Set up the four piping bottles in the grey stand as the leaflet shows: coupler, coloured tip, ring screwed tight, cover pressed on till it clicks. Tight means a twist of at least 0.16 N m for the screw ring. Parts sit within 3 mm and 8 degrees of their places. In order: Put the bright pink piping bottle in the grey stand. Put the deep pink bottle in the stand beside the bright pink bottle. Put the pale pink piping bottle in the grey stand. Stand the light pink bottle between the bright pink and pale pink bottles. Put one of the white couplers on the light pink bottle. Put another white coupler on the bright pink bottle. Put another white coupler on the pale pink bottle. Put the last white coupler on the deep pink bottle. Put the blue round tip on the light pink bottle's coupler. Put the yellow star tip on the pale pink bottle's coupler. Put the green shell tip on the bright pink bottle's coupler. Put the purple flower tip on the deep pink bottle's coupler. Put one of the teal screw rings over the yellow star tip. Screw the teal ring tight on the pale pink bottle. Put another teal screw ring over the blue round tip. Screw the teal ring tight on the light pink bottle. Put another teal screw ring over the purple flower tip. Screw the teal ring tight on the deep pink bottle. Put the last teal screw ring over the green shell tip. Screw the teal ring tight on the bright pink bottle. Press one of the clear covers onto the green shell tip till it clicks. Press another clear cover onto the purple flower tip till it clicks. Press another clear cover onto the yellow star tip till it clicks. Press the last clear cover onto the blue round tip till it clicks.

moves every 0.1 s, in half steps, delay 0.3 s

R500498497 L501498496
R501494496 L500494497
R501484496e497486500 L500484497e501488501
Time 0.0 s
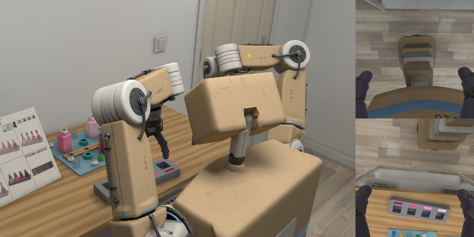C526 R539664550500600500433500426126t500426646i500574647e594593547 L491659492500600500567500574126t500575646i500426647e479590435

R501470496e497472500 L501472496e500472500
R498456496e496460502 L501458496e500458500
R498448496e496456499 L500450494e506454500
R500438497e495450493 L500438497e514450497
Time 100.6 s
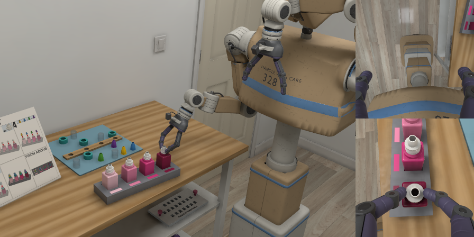C526 R504716613455584469443500582022t500480646i500519646e590683659 L580619559500600500429500571126t500575646i500426647e637549546

R503498500t500497500i500503500
R501492501t500495500i500505500
R500474500
R496456502t500497500
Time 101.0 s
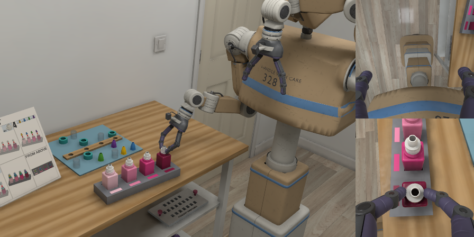C526 R504716613455584469443500582025t500479646i500521646e590683659 L580619559500600500429500571126t500575646i500426647e637549546

R482458511500506500500t500498500
R461470522500512500500
R438496535500518500500i500501500
R424518544500520500500
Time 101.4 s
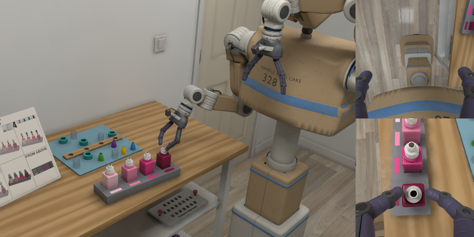C526 R503711614455584469443500582034t500475646i500525646e586684662 L580619559500600500429500571126t500575646i500426647e638549546

R422530556500522500500
R424534566501524501500
R433536574501526501500
R440538581501528501500
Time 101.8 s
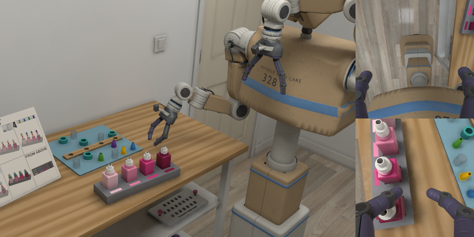C526 R490711621452584474454501589035t500474646i500526646e580685654 L580619559500600500429500571126t500575646i500426647e638549546

R450540587501528501500
R460540591503528503500
R473538586503526503500
R482534576501524501500
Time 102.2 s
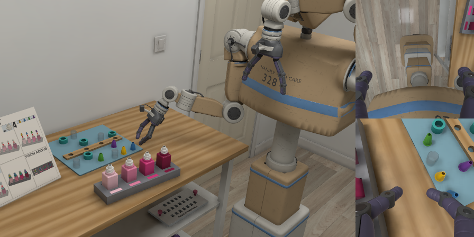C526 R476720636449584483470502595036t500474646i500526646e573683642 L580619559500600500429500571126t500575646i500426647e638549546

R490524558501520501500e487502515
R496516540501514501500
R500506521
hold
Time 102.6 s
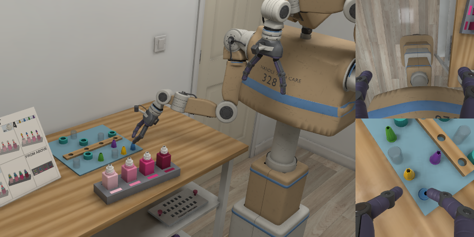C526 R470728652447584492487501599036t500474646i500526646e568682639 L580619559500600500429500571126t500575646i500426647e638549546

hold
hold
R503522500t500502500i500498500
R504544498501502501500t500506498i500492498
R504548498t500502500i500497500
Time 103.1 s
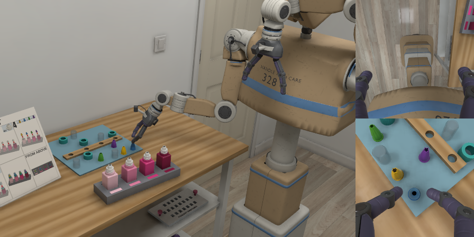C526 R469729656446584495491500600036t500474646i500526646e567682641 L580619559500600500429500571126t500575646i500426647e638549546

R506538500t500506499i500491498
R503520500t500498501i500503501
hold
Ri500505502
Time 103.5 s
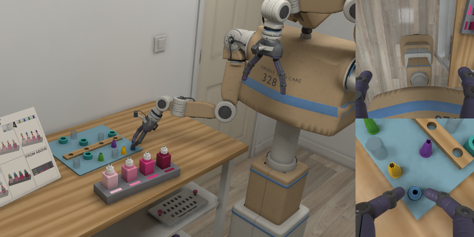C526 R469737656446584496492500600027t500478645i500521645e567682640 L580619559500600500429500571126t500575646i500426647e638549546

hold
Rt500504500i500496500
Ri500495500
Rt500504500i500495500
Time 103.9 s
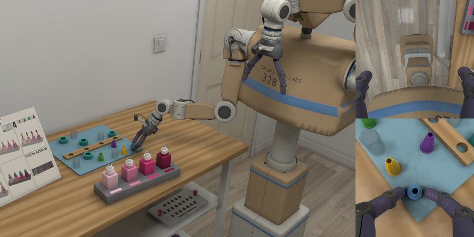C526 R469740656445584496492500600031t500476646i500524647e567682640 L580619559500600500429500571126t500575646i500426647e638549546

Rt500504500i500495500
R503494500t500504500i500495500
Rt500504500i500495500
R503496500t500501500i500497499
Rt500504498i500492496
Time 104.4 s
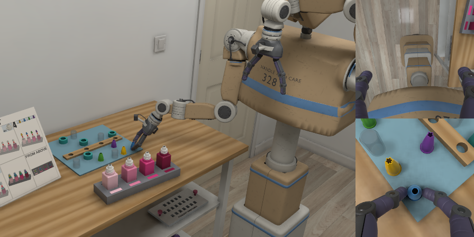C526 R469740656446584496492500600020t500481646i500518647e567682640 L580619559500600500429500571126t500575646i500426647e638549546

Rt500508497i500487495
Ri500488495
Rt500509497
R501494501
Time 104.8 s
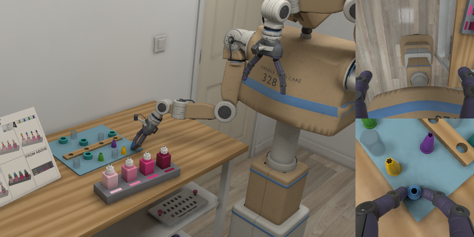C526 R469739656446584496492500600018t500482646i500516646e567682640 L580619559500600500429500571126t500575646i500426647e638549546

R501488499
R504476487500498500500
R507464471500494500500
R510456444500486500500
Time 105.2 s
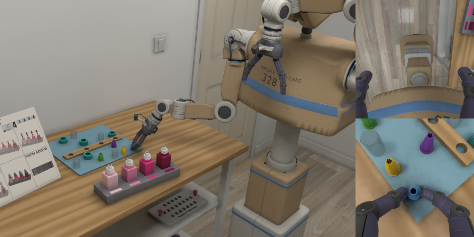C526 R469739656446584496492500600017t500482646i500516646e567682640 L580619559500600500429500571126t500575646i500426647e638549546

R511452420500480500500
R511452407500478500500
R513450403500476500500
R513452403500476500500
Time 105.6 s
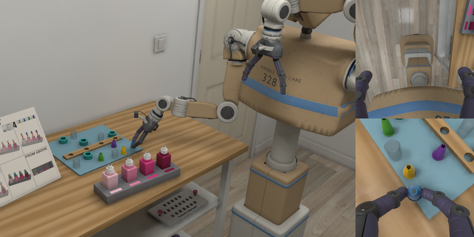C526 R470732648446584492485500599017t500482646i500516646e568682639 L580619559500600500429500571126t500575646i500426647e638549546

R514450402500476500500e480506528
R514450402500476500500e469504528
R513450403499476499500e461500519
R513450400499476499500
